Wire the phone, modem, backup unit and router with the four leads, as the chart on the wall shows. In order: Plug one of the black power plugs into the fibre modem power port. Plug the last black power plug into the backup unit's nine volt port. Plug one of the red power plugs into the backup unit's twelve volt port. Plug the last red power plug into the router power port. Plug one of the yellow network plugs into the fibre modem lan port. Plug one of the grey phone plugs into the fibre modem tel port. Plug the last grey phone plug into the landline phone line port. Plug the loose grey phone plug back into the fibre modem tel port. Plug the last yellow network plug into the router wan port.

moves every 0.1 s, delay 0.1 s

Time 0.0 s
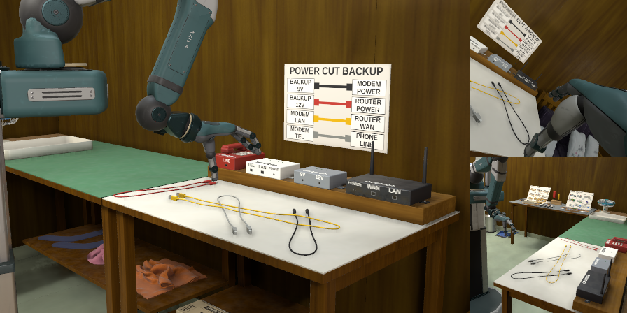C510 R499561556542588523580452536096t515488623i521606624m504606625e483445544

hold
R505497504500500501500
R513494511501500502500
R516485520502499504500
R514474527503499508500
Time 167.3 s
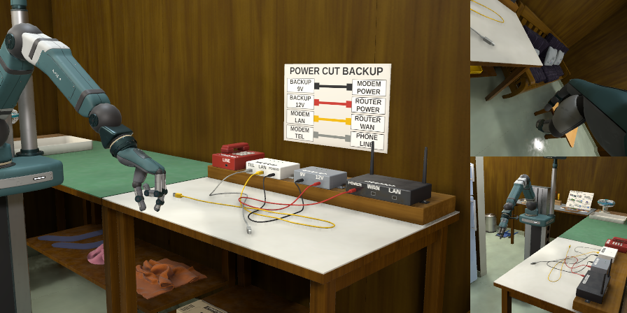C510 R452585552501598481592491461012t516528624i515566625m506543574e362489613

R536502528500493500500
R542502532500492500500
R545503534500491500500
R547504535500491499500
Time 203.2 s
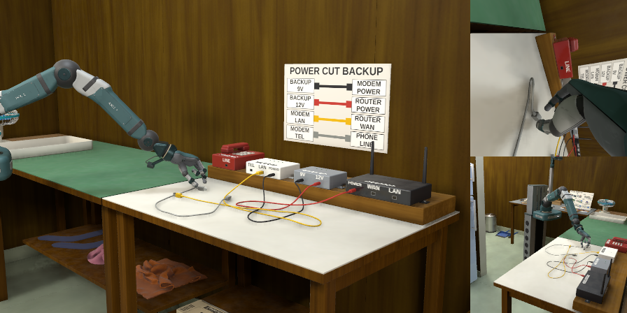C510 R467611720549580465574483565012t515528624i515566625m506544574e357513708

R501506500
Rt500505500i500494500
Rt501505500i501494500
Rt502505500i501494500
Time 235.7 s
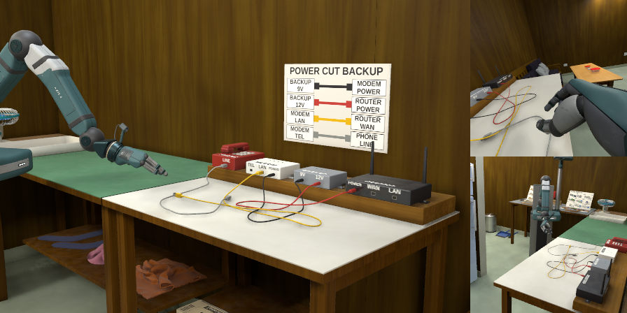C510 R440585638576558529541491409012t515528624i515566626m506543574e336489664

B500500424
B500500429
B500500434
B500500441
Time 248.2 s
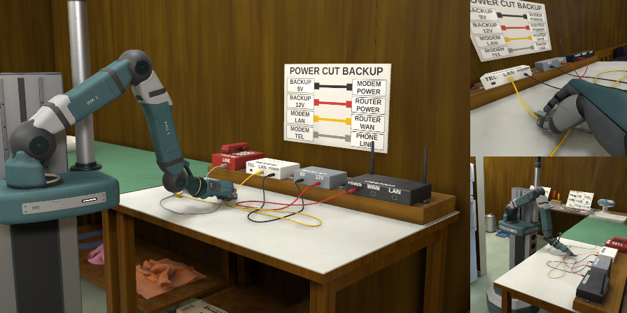C510 R493613679522558579598486483003t516534625i516560626m506543575e430506625

Rt499502499i501496499
Rt499508498i501491497m500500499
Rt500512496i502486495m500500497
Rt500514496
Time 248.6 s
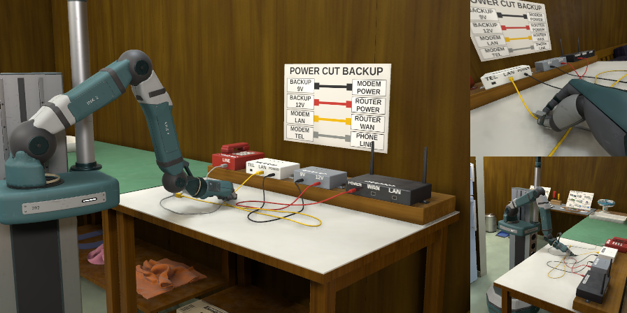C510 R493613679522558579598487483000t516535625i516557626m506543574e430506625

Rt500512496i502488496m500500497
Rt499508498i501492498m500500497
Rm500500497
Rm500500497
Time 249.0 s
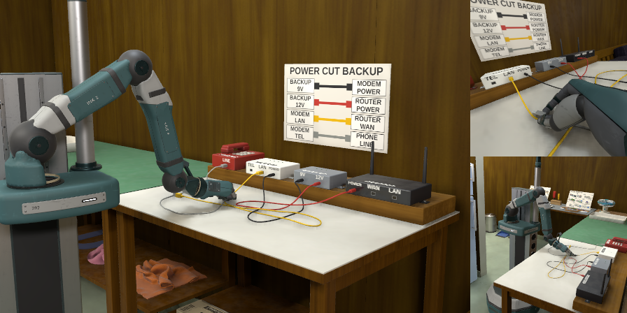C510 R493613679522558579598487483000t516536625i516557626m506544570e430506625

Rt500510497i502489496m500500497
R500498500t500513496i503486495m500500497
R500495500t500515495i503484494m500500497
R500490500t500511497i502489497m500500497
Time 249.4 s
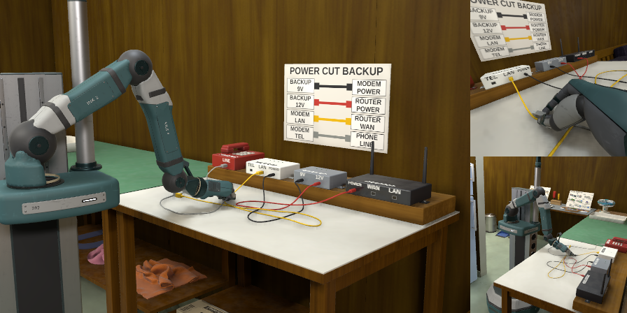C510 R493613679522558579598487483000t516536625i517557626m506544567e430505624

R500485500t501509497i501490497
R500478500t501509497m500501498
R500472500
R499473500
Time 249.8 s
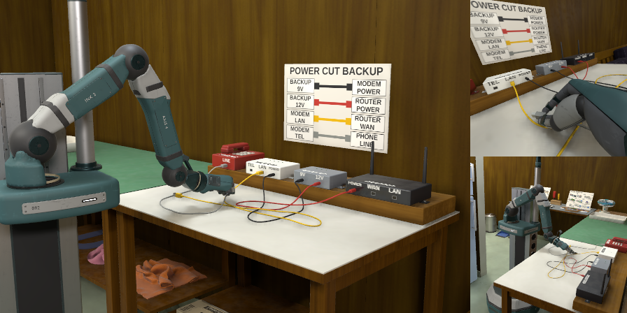C510 R493606679522558579598487483000t515536625i517557627m506545564e426499622

R499479500
R500488500
hold
hold
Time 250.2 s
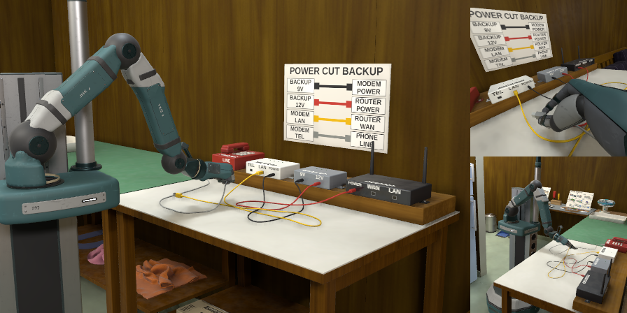C510 R493598679522558578598487483000t515536625i517557627m506545563e423495619

hold
B502500502
B510500509
B521500519
B532501530
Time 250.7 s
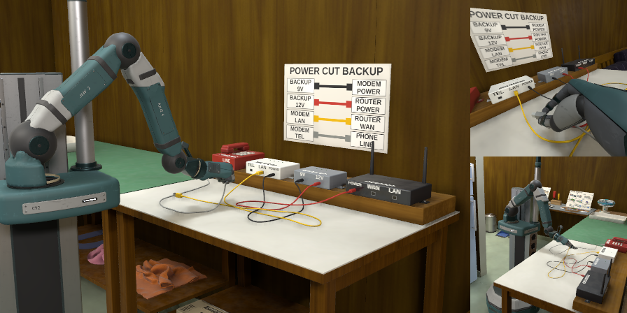C510 R493598679520558579598486485000t515536625i517557627m506545563e425495618

R500500500 B541501539
B551502547
B558503554
R500500500500500500500 B564504560
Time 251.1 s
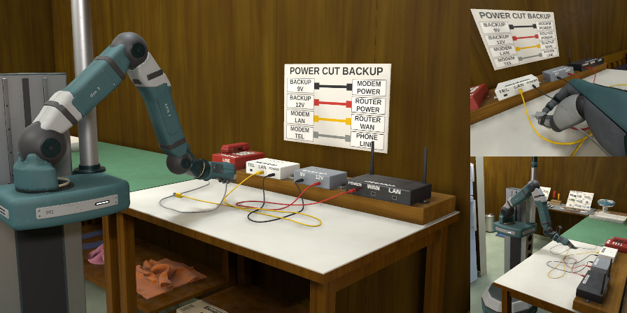C510 R493598680511558581599486496000t515536625i517557627m506545563e433495610

B568504562
B571504564
B570504564
B569504564
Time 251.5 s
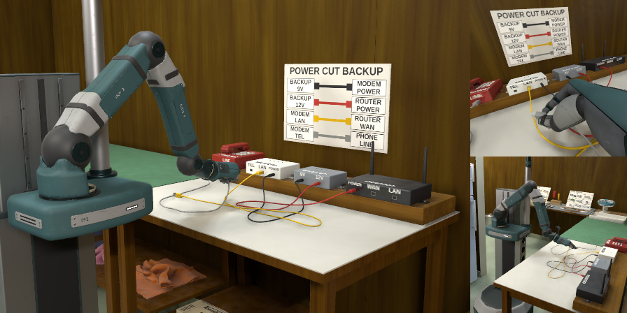C510 R494598680496558581598486515000t515536625i517557627m506545563e448495601

B566504560
B560503555
B553503549
B545502541
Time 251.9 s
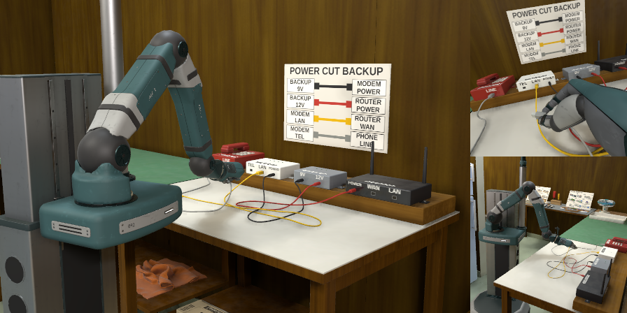C510 R494599681482558579594487531000t515536625i517557627m506545563e462495595

B535502532
R500500499 B524501522
R500500500 B513501511
B505501508
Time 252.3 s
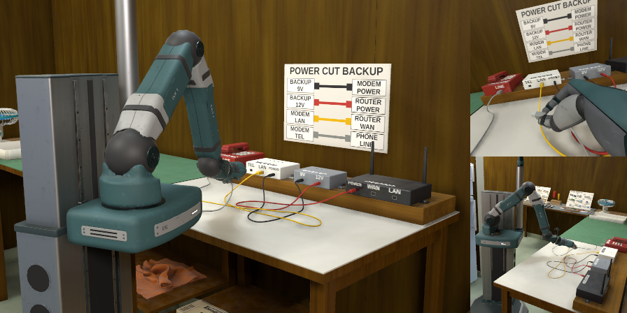C510 R494599681475558578591486539000t515536625i517557627m506545563e468495593

B500501520
B499501538
R499499500 B499501551
R499499500 B500501550
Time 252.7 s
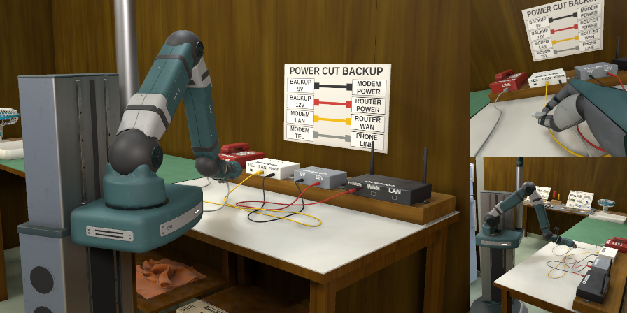C510 R485599685470558576588486546000t515536625i517557627m506545563e464495596

B500501538
B500501518
R501500499
R502500499
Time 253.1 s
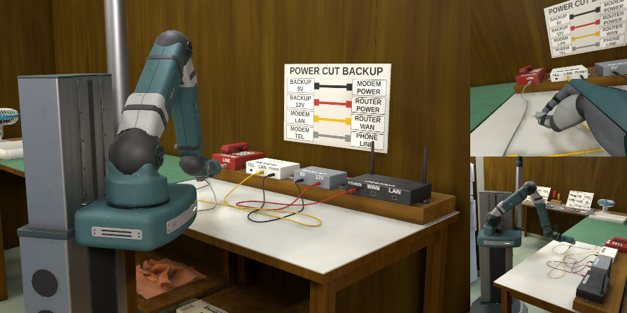C510 R471598689463558573583486553000t515536625i517557627m506545563e460495598

hold
hold
hold
R501505503499501502500 B500500500
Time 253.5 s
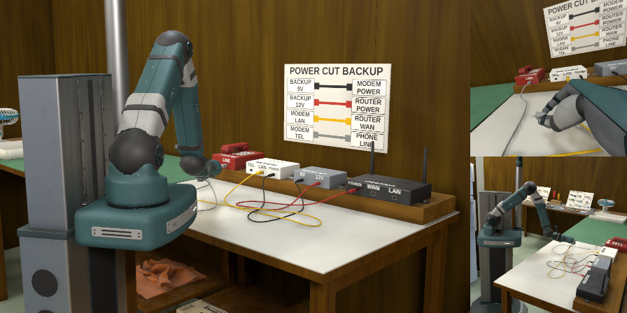C510 R472598689464558573584486553000t515536625i517557627m506545563e460495598

R502511506498501504500
R503518509496502506500
R503521510496502506500
R503521508497502505500
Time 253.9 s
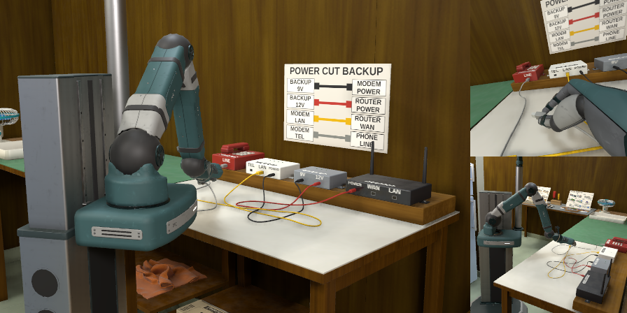C510 R473604692462559571586494551000t515536625i517557627m506545563e461499601

R502520505498501503500
R502516501
R501511500
R501506500500500500500
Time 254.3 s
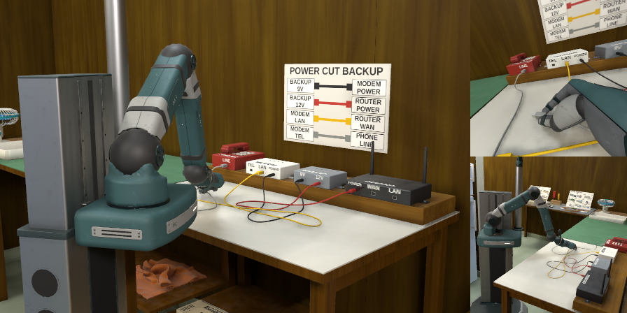C510 R473612694461559570587498550000t515536625i517557627m506545563e462504605

R500504500
hold
Rt501507498i501492497
Rt500502499i500497499
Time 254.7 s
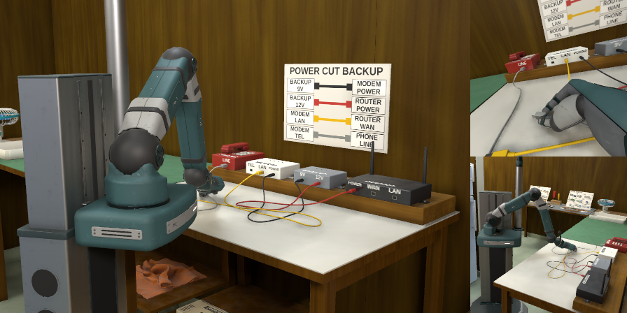C510 R473613694460559570587498550000t515536625i517557627m506545563e462505606

Rt500499500i500501500
Rt500497500i500503500
Rt500495500i500505500
Rt501490500i499511499m500500502
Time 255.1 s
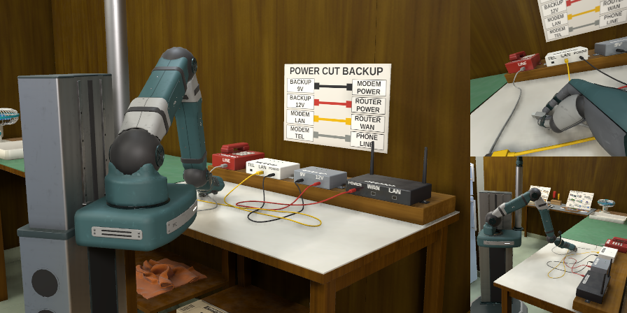C510 R473613694461559570587498550004t515533625i516559626m506545563e462505606

Rt501494500i499508499m500497505
Rt500498499i499504499m500499507
Rt500501500m500500503
Rt500501500i500499500m500500502
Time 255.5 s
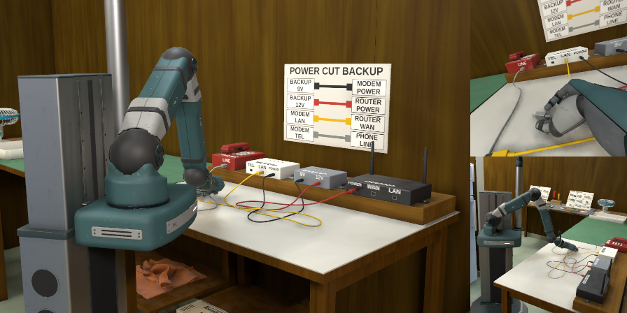C510 R473613694461559570587498550013t515527624i516567625m506543569e462505606

Rm500500502
hold
Rm500500502
Rm500500502
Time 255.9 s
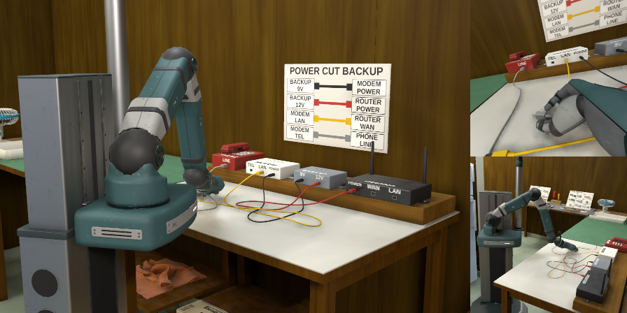C510 R473613694461559570587498550013t515528625i516567625m506543571e462505606

Rm500500502
Rm500500502
R500500500499499498500m500501502
R500500501497497495500
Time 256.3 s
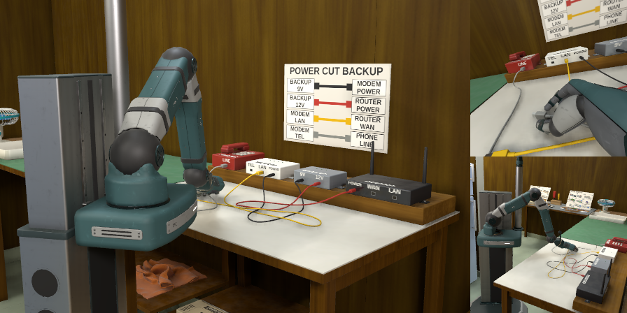C510 R473613694461559570586498550012t515528625i516567625m506543573e462505606

R500499501496495491500
R499499501495493489500
R499498502494493488500
R499499503493492488500
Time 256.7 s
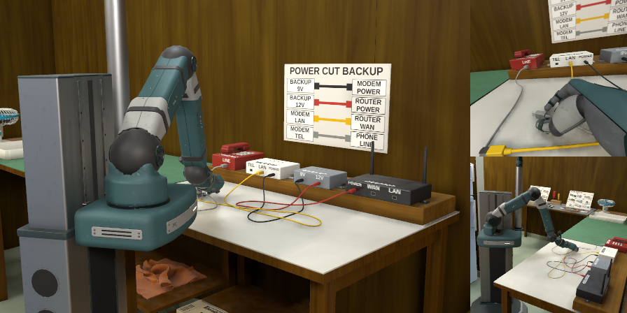C510 R473613694464568564582490557012t516528625i516567625m506544574e462503604

R499499502494493489500t498500500
R499500502495494491500
R500501501496495493500t497500500
R500501501497497495500t496500500
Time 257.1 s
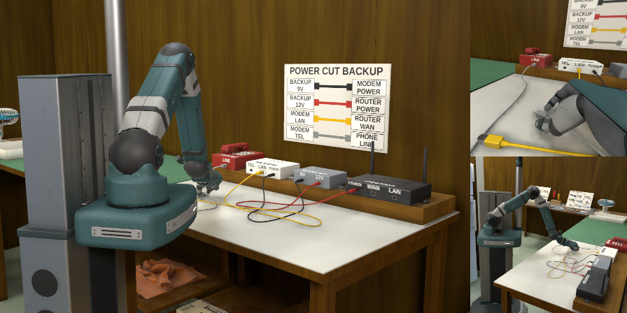C510 R473613695468578554574484566012t518528625i516567625m506544574e461502603

hold
R501501500500499499500t496505500i500495500
Rt497505500
Rt497505500i500495500
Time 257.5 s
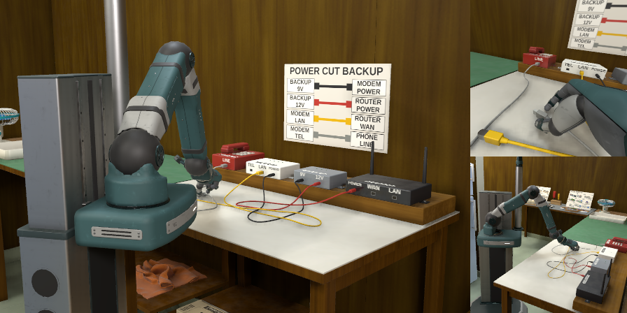C510 R473613695470580552571483568009t518530625i516564626m506544574e461501603

R501502500t498505500i500495500
Rt498505500i500495500
Rt497506500i500495500
Rt497502499i500498499
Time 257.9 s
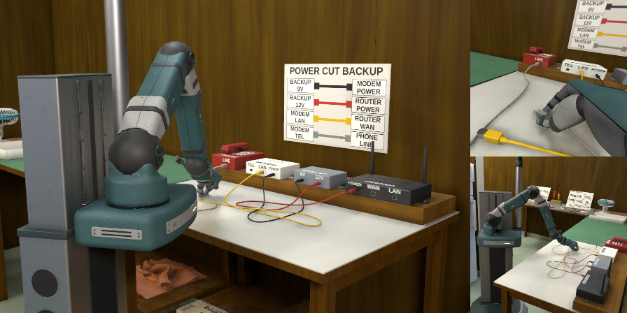C510 R473613694470580552571482568002t518535625i516559626m506544574e461501603

Rt498504498i501496498m500500498
Rm500500497
Rt498506498i501495499m500500497
Rt498506499m500500497
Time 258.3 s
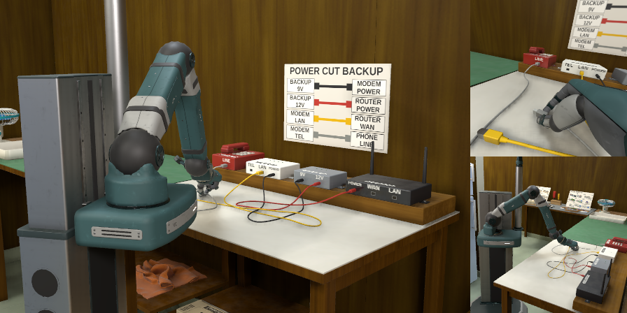C510 R473613695470580552571482568001t518535625i516558625m506544572e461501603

hold
hold
R501502499504503504500
R501503498509506508500
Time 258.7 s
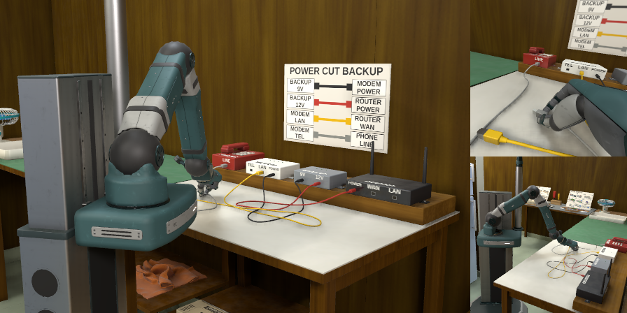C510 R473613695470579553572482568000t517536625i516558626m506544570e461502604

R501503498511507509500
R501503498512506509500
R501504499512506509500
R501504498511505509500
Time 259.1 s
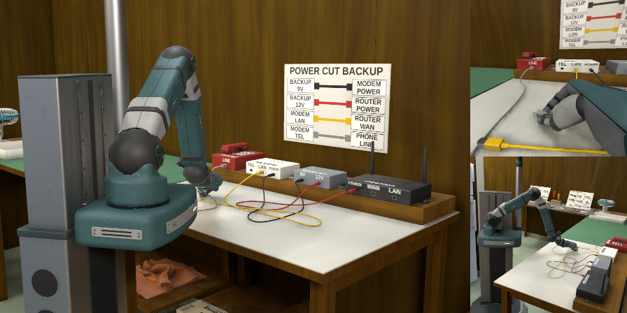C510 R473613694466566567579482558000t516537625i516559626m506544570e462506606

R500503499507503505500
R500502499504501502500
R500501500
hold
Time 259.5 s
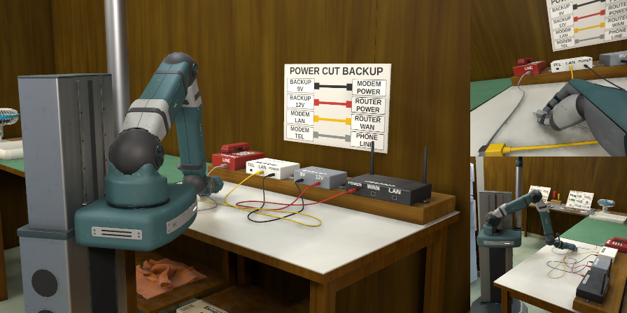C510 R473613694465558573582482554000t517537625i516559626m506544570e462508608

Rt501505498i501492498
Rt501510496i502488496m500500499
Rt502516495i503482494m500500497
R500498500t501512496i502487495
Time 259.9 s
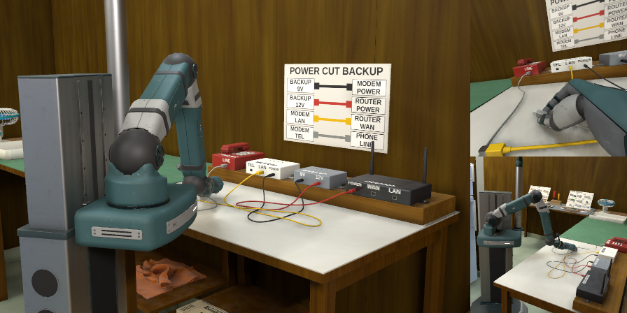C510 R473614694465558574583482554000t517537624i516558626m506544569e462509608

R500495500t500508498i500492497m500500497
R500490500m500500497
R501484500m500500497
R501477500t501509498
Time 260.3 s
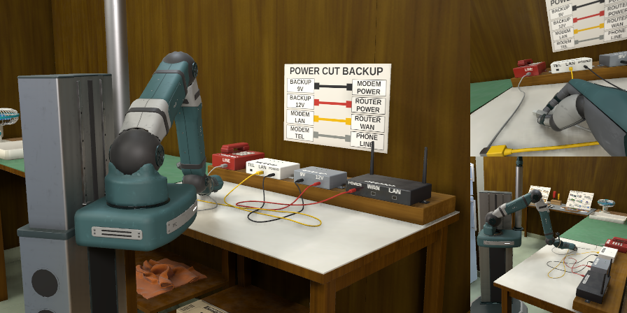C510 R473611694465558574583482554000t517536625i516558626m506544565e462506606

R500472500
R499474500
R499479500
R500489500
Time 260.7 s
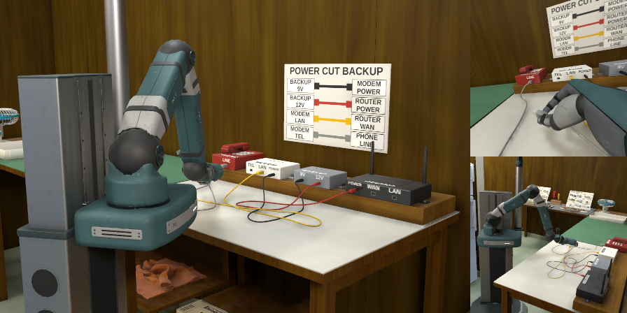C510 R473601694465558574583482554000t517536625i516558626m507544564e461498601

R500496500
hold
hold
Rt502509497i501492498
hold
